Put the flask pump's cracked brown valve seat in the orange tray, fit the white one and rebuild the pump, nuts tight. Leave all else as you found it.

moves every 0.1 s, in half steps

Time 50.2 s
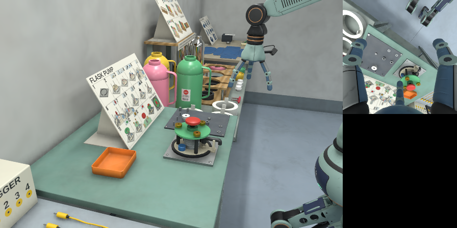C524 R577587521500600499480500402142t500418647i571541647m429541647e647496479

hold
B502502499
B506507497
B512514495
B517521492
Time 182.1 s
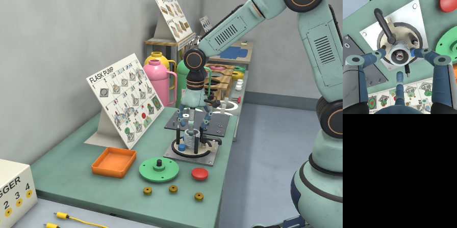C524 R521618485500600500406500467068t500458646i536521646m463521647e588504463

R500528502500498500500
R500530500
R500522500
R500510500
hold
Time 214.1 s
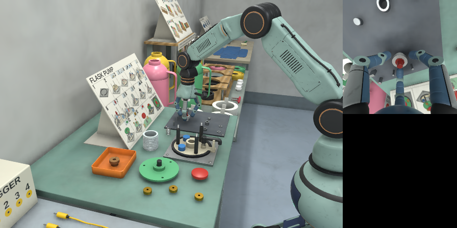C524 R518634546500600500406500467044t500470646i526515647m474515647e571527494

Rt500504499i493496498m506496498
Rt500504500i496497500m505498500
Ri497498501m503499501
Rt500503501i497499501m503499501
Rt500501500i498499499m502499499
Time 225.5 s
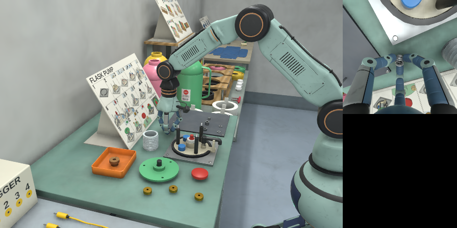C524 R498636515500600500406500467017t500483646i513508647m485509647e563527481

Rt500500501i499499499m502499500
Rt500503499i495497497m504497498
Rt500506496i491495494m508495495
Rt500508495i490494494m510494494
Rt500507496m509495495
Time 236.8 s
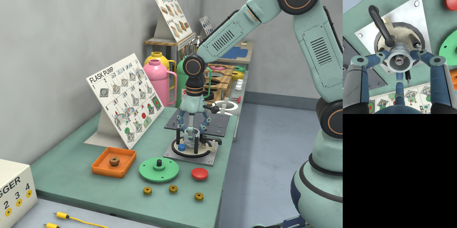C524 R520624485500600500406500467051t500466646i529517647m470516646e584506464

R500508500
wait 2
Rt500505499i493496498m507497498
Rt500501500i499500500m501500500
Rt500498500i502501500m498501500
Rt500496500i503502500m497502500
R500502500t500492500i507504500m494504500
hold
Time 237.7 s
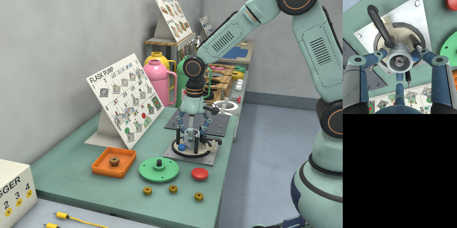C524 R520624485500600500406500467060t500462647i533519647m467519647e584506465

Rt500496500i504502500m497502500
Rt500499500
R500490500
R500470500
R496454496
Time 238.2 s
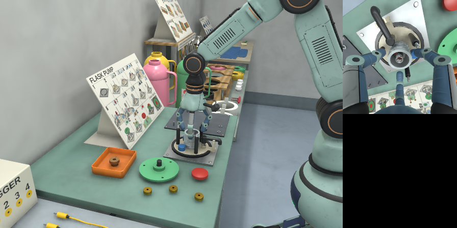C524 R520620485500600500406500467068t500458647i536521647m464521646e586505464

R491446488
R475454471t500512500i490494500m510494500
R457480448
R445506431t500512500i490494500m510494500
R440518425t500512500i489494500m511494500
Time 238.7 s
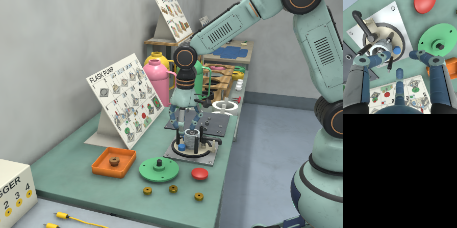C524 R510614472500600501406501467043t500471647i526515647m474515647e584505461

R440522425t500503499i497498499m503499499
R440524425t500506498i492495497m508496497
R440524425t500501500i498499500m502499500
R443522429t500506499i494497499m506496499
R455524444t500508498i491495497m509495497
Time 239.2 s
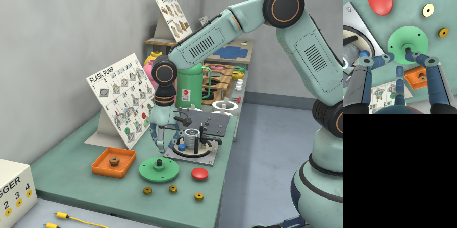C524 R494620452501600501406501467025t500479645i518510645m482510645e570514455

R474530467t500500501i499500500m500500501
R489526485t500502500i496498499m503498499
R496512496t500497502i504502503m496502503
Rt500498501
hold
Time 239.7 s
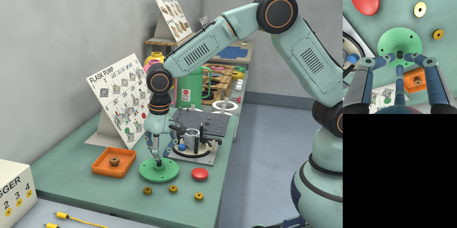C524 R492624449500600500406500467024t500479647i517510646m483510647e566517454

hold
R500514502
R500526502
R500530502
R500526500
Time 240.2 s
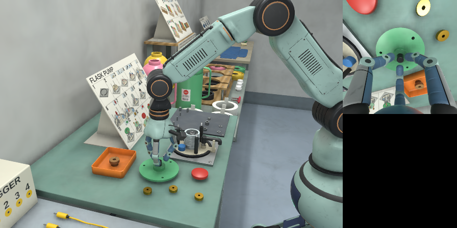C524 R492630449500600500406500467026t500479647i518510647m482510647e564519454

R500516500
hold
hold
Rt500505500i495497500m505497500
hold
Rt500505500i495497500m505497500
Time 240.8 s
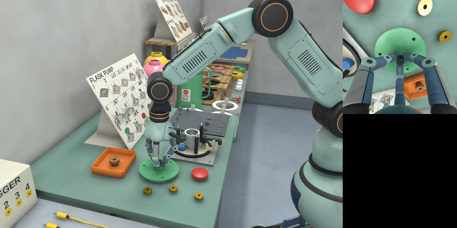C524 R492631449500600500406500467019t500482647i515509647m485509647e564520454

Rt500505500i495497500m505497500
Rt500505500i495497500m505497500
Rt500501500i498499499m502499499
Rt500506496i491495494m509495494
R500502500t500512493i483490489m516491489
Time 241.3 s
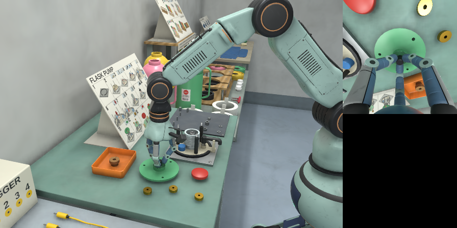C524 R492631449500600500406500467012t500485647i512507647m488507647e564519454

Rt500516491i479488486m521488486
Rt500511495i485492491m514492492
hold
hold
R500478500
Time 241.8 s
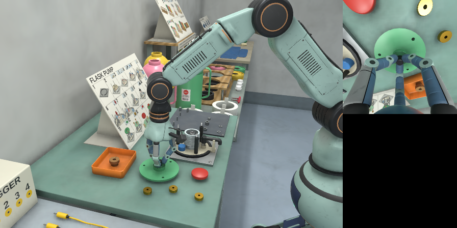C524 R492631449500600500406500467010t500486646i512507647m489506646e563520454

R500456500
R504438502
R508430508t500511494i484491491m515492491
R519434525t500513493i483490489m517491489
R534440544t500515492i481489487m519490488
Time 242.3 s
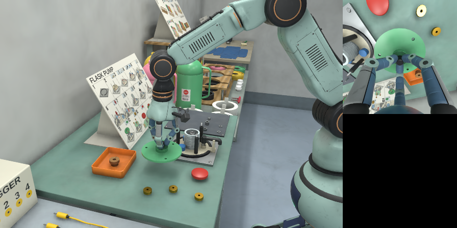C524 R494615452500600500406500467010t500487646i512507647m489506646e571513455

R551452563i480488487m520489487
R560462573500500500500
R562466577
R564468579
R562468577
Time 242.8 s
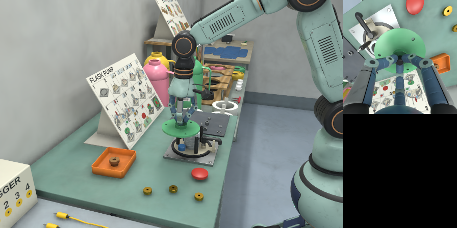C524 R509604471499600500406499467010t500487646i512506646m489506646e587504460

R558472573
R549492559
R534516542
R515534523
R504540506
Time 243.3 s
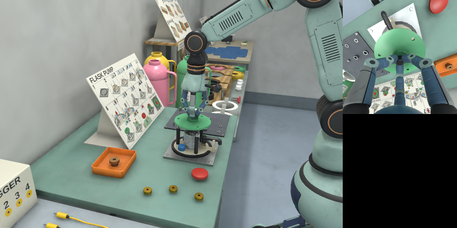C524 R520606485500600500406499467010t500487646i512506646m489506646e594501462

R500526500
hold
hold
hold
R500502500500504500500
R500506500500508500500
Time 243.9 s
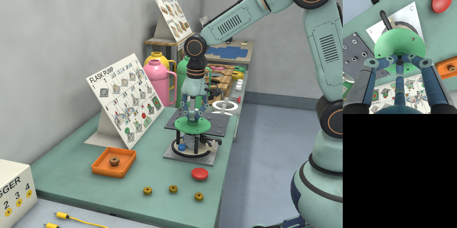C524 R520608485500600500406500467010t500487646i512506646m489506646e592502462

R500512500
R500514500
R500508500
R500502500
hold
hold
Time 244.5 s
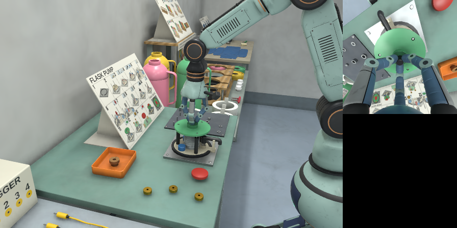C524 R520611485500600500405500470010t500487646i512506646m489506646e591503462

R500508500
R500516500
R500516500
R500512500
hold
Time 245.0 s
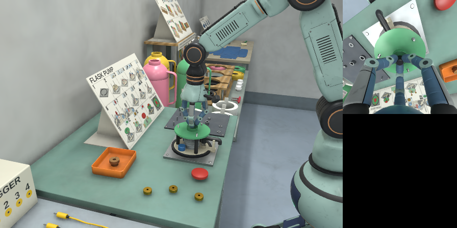C524 R520614485500600500405500470010t500487646i512506646m489506646e589503463

hold
R500502500t500512494i484491490m515492491
Rt500504498i494497497m505497497
Rt500499500i501500500m499500500
Rt500497500i503501500m497501500
Rt500495500i504502500m496502500
Rt500493500i506504500m493504500
Ri507504500m495504500
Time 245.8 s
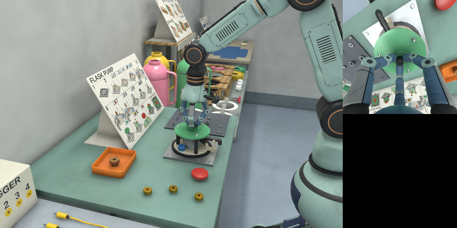C524 R520614485500600500405500470020t500481646i515508646m485508646e589503463

Ri506504500
R500498500t500500501i505503500
R500482500t500501500i502501500m498501500
R500462498i499499500m499500500
R497450488i497499501
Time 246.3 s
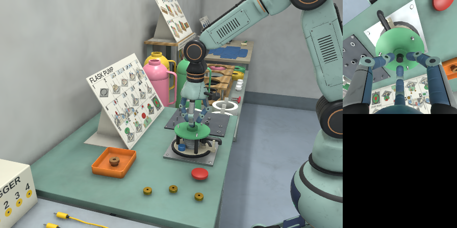C524 R520610485500600500405500470029t500479646i521512646m481511646e591502462

R491452474t500495500i502501500m496502500
R485480447i503502500
R478514427
R474532417
R474538415
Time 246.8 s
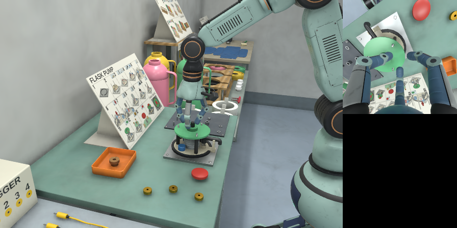C524 R516608470500600501404500470036t500474646i523513646m477513646e591502459

R474542413498498500500
R474542415
R474542415
R474540415
R474540413
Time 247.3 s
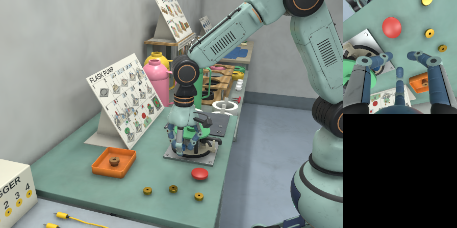C524 R509619446500600501405501470037t500474646i523513646m477513646e580507454

R474542413498498502500
R476540417
R480538427
R485538449
R493536476
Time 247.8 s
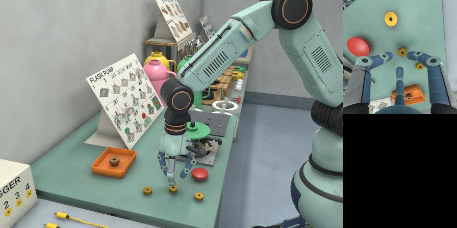C524 R503630426500600500405500469037t500474646i523513646m477513646e570515445

R498520492
hold
R500500500
hold
R500502500
R500512502
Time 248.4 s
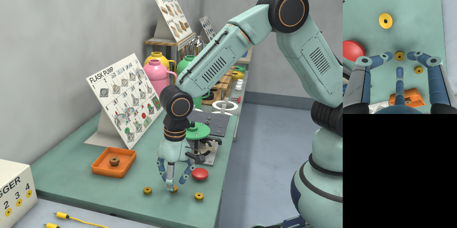C524 R503633425500600500405500469037t500474646i523513646m477513646e568516445

R500522502
R500524502
R500522500
R500514500
hold
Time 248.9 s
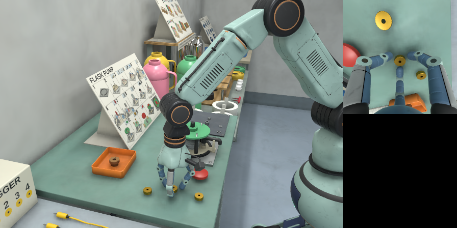C524 R503638425500600500405500469037t500474646i523513646m477513646e566518444

hold
Rt500506500i495497500m505497500
Rt500512500i490494500m510494500
Ri490494500m510494500
Rt500502499i496498499m504498499
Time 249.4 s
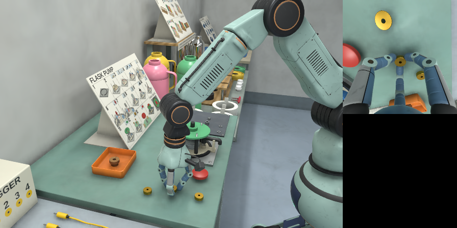C524 R503638425500600500405500469022t500482647i517510648m483510648e566518444

Rt500504497i493496496m507496496
Rt500507496i490495494m509495494
Ri491495495
hold
hold
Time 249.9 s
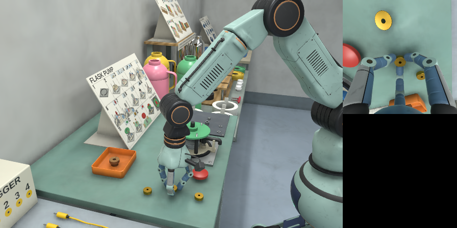C524 R503638425500600500405500469021t500482646i517509646m484509646e566518444

R500482500i490495495
R500462504500496500500t500507497m509495496
R501448514500484500500
R503442530500470500500t500508496
R505446554502446500500m509494495
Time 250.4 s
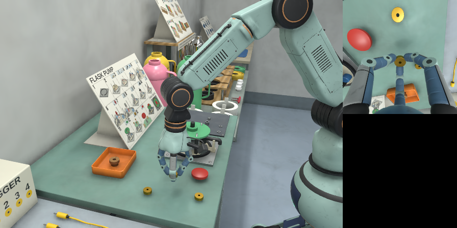C524 R503628428499600500409499458020t500482646i516509646m484509646e571513447

R506456574502424498500t500509496i489494494m510493495
R508464586502412498500i488493494m511493494
R508468588502408500500
R508466588502406500500
R507466592502404498500
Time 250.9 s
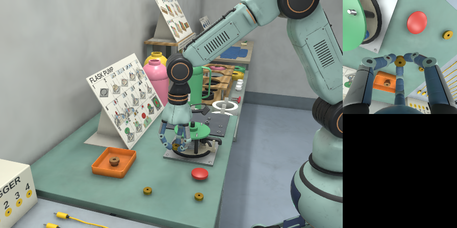C524 R505616453500600500476499403020t500482646i516509646m484509646e579508455

R507468592502404498500
R508468590502404500500
R508466590502406500500
R508466590502404500500
R506470586504410500500
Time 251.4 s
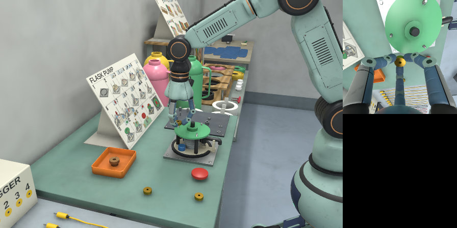C524 R507608478500600499561499421020t500482646i516509646m484509646e583506462

R506476576504420500500
R505496552502444498500
R503512530502466500500
R499512512502486500500
hold
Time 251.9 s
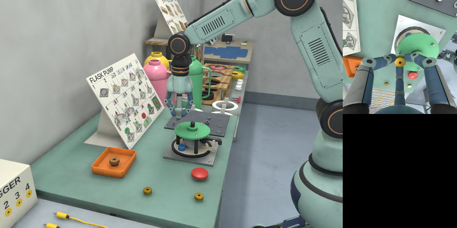C524 R508607488500600500586500448020t500482646i516509646m484509646e583507465

hold
R500516500
R500532500
R500534500
R500530500
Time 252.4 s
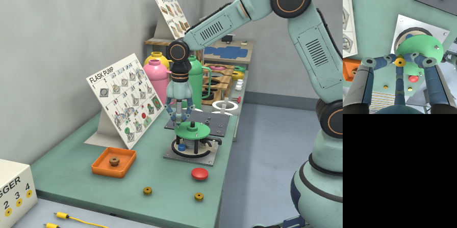C524 R508613489500600500585500448020t500482646i516509646m484509646e581508466

R500524500
R500516500
R500508500
hold
hold
